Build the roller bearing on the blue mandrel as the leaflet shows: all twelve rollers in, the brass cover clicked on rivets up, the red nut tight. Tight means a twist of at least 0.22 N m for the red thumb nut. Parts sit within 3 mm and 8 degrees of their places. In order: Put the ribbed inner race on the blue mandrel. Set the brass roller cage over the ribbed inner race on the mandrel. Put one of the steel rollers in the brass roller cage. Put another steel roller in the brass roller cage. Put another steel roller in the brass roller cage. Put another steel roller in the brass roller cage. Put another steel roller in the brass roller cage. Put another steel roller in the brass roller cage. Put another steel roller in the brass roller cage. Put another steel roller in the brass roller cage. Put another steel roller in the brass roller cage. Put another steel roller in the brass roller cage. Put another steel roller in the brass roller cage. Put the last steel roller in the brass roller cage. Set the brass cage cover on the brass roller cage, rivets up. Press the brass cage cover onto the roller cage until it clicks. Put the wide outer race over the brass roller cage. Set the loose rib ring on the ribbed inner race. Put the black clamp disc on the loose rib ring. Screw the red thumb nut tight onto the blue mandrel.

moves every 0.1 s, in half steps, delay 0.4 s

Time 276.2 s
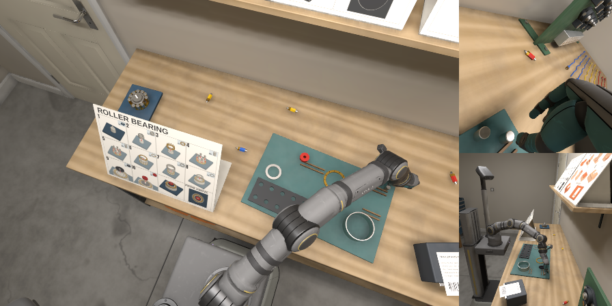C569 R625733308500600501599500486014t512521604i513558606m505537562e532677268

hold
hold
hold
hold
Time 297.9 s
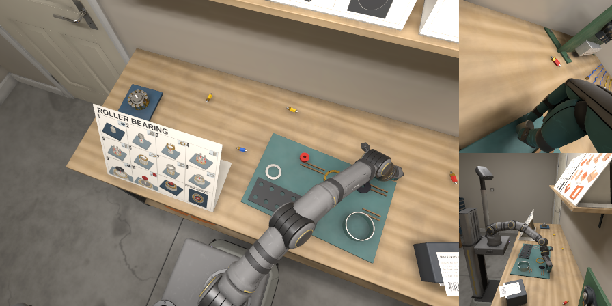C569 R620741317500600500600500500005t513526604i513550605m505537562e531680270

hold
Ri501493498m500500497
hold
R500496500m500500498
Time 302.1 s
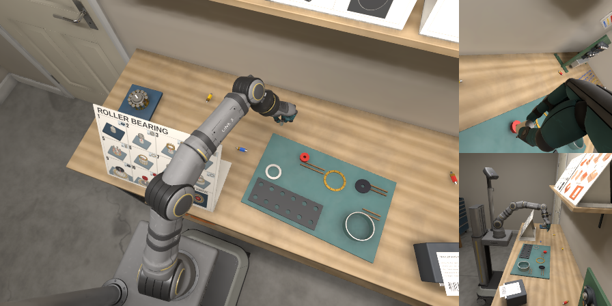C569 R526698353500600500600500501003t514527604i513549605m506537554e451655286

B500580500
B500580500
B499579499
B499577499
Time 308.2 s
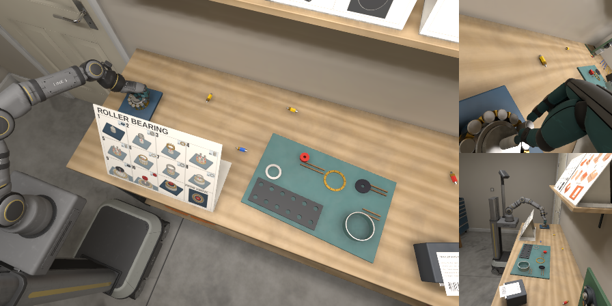C569 R406734397501600500600499500006t513526605i513551605m506537554e334662336

R502456499i499502500m500500502
Rm500500502
Ri500501500
hold
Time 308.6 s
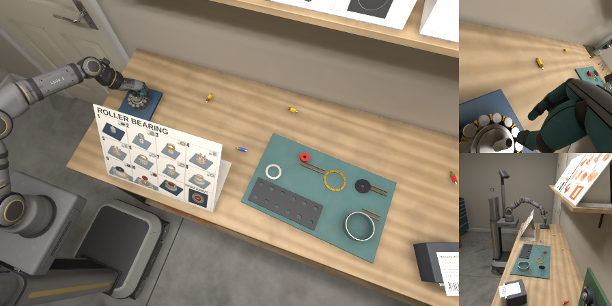C569 R406728397501600500600499500011t513522605i513555605m506537557e334660334

Rm500500502
hold
hold
Rt500496501i499504501
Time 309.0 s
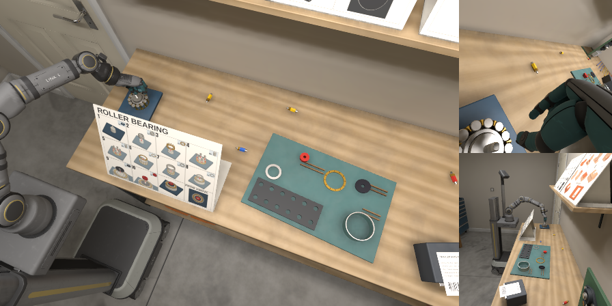C569 R406724397501600500600499500012t513522604i513557605m506536559e334659333

Rt500487502i499515502m499500501
Rt500476501i500525500
Rt500473498i500526497m500500501
Rt500479497m500500501
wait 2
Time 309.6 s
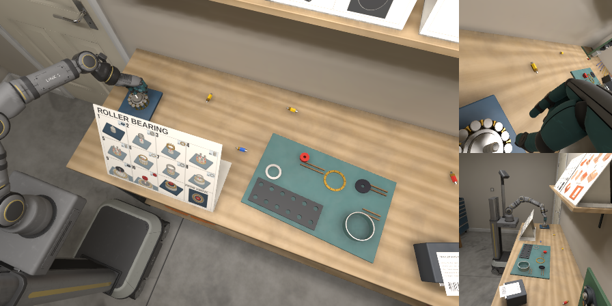C569 R406724397501600500600499500025t512514606i512567607m505536561e334659333

hold
R503476500500494500500t500507501i500497501
R508454504500488500500t500510499i500492501
R533438511500470500500t500514493i500489495
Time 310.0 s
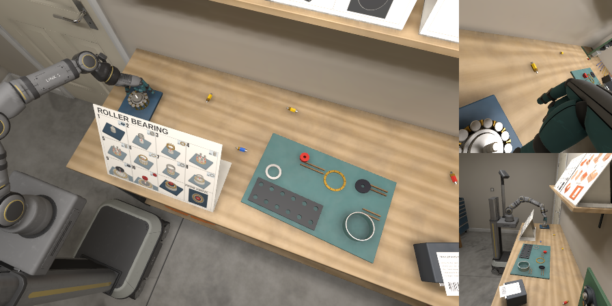C569 R406724397501600500600499500059t512491603i512588604m505536562e334659333

R558436519500452500500t500513487i500488490
R584448515498436501500t500510488i500489487
R593458505500428503500t501511492i501490491
R596466477501426502500t501510497i501490496
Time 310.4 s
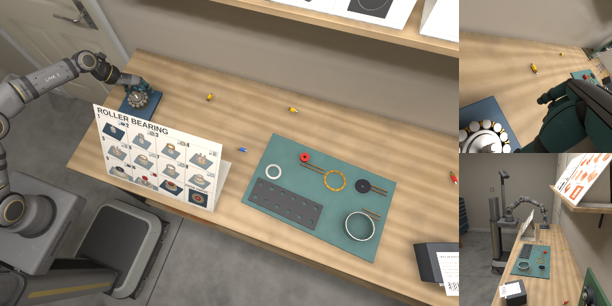C569 R407720397501600500600499503049t513498604i512582605m505536562e335658332

R589468451503430500500t501511499i501490499
R575472437503444500500t501508500i501492500
R556476437503462500500t500504499i501495498m500500499
R535484455t499495500i500498500m500501500
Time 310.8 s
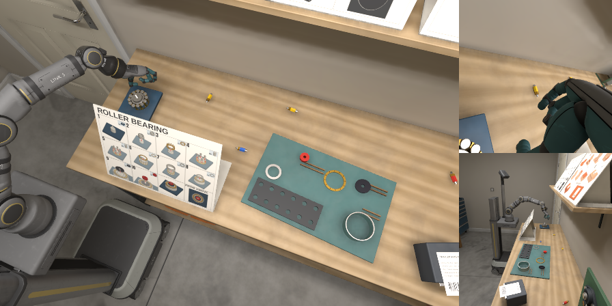C569 R418713399500600499594501533027t513512591i513567592m505536562e345659328

Rt500498500i501497500m500500501
Rt500501500i500498501m500500501
Ri500498500
Rt501504500
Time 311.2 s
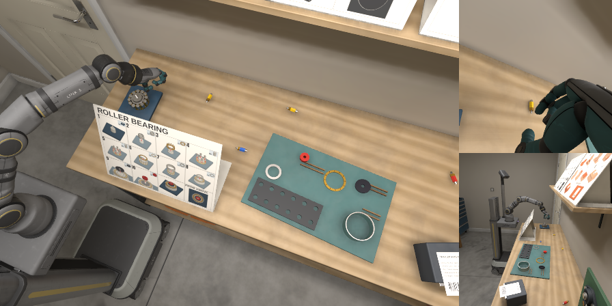C569 R429709391500600500581501559014t514521590i514558591m505536562e353656319

Rt501509497i502490496m500500498
Rt500502500i500499500m500500499
Rt500504499i500496499 B500496500
Rt500498502i499505502m500500501 B500489500
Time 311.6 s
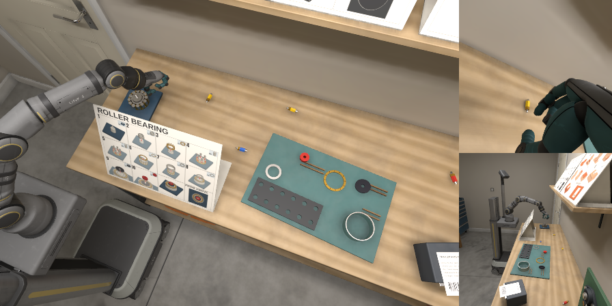C569 R430708388500600500580500560013t514521590i514556592m505536563e353655318

Rt500498501 B500480500
B500472499
B500464499
B500456499
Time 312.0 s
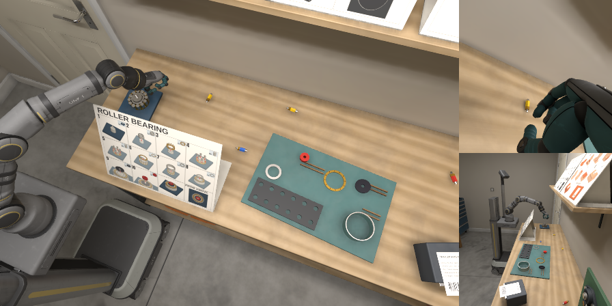C569 R431708388500600500580500560006t514526590i515552591m505536561e355655317

B500449499
B500442499
B500437499
B500432499
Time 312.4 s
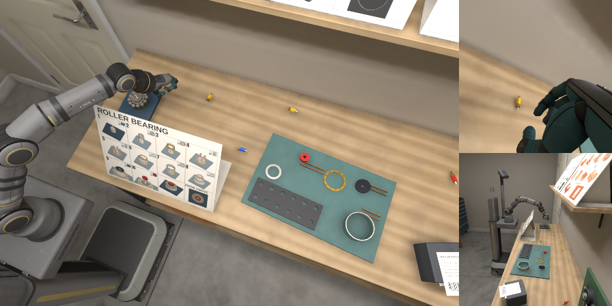C569 R442708384500600500580500560010t514524591i515555592m505536562e367655313

B500428499
B501425499
B501423499
B500423498
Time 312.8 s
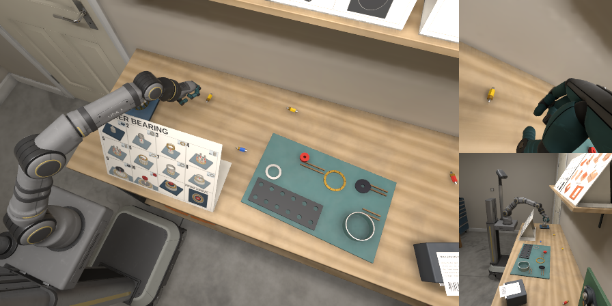C569 R464708375500600500580500560010t514524591i515556592m505536562e390655304

B500422498
B500423499
B500425499
B500429499
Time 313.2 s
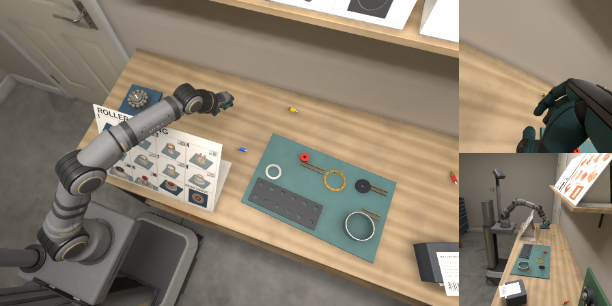C569 R493708364500600500580500560010t514524591i515556592m505536562e419655293

B500432498
B500437499
B500442499
B500449499
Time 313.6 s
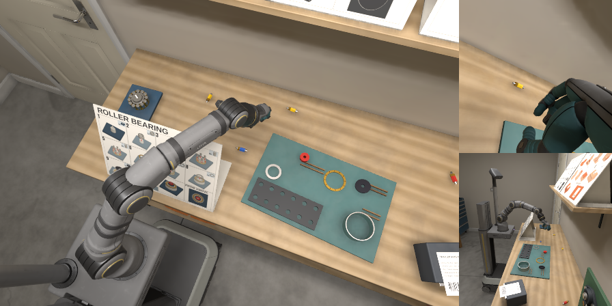C569 R522708352499600500580500559010t514524591i515556592m505536562e447655282

B500456499
B500463499
B500471500
B500480500
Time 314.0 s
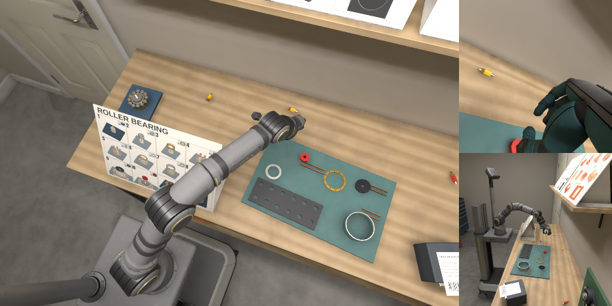C569 R545708343499600500581500559010t514524591i515556592m505536562e469655273

B500489500
hold
hold
hold
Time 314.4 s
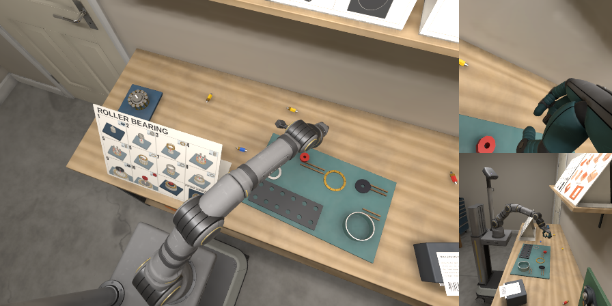C569 R558708338499600500581501559010t514524591i515556592m505536562e480655268

hold
hold
R508512485
R519526467
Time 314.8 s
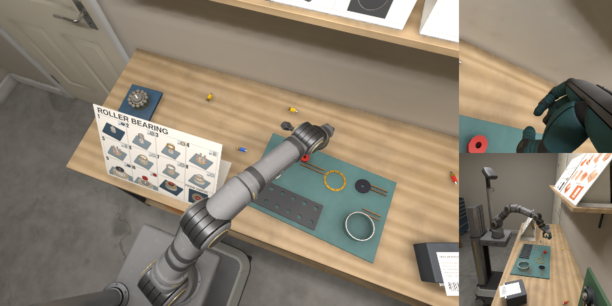C569 R560708337500600500581500559010t514524591i515556592m505536562e481655268

R534548441
R548564421
R557580402
R562592392
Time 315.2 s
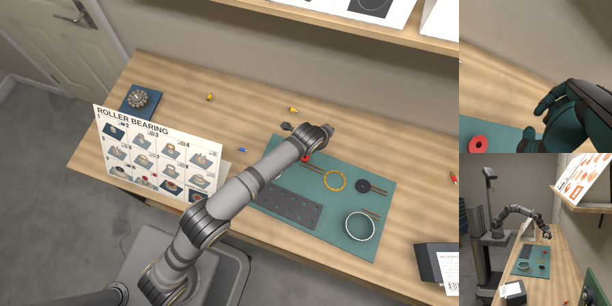C569 R560709335500600500581500559010t514524591i515556592m505536562e482655267

R558598396
R551598410
R535588437
R521574463
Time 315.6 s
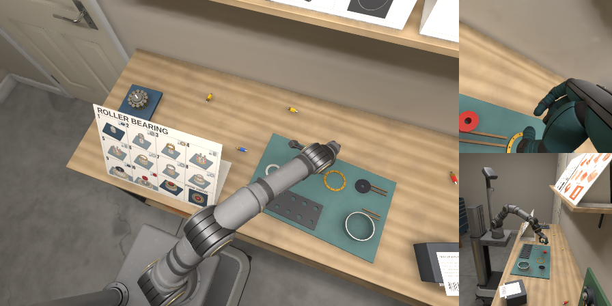C569 R568720323499600500581500559010t514524591i515556592m505536562e485655262

R508550482
hold
hold
hold
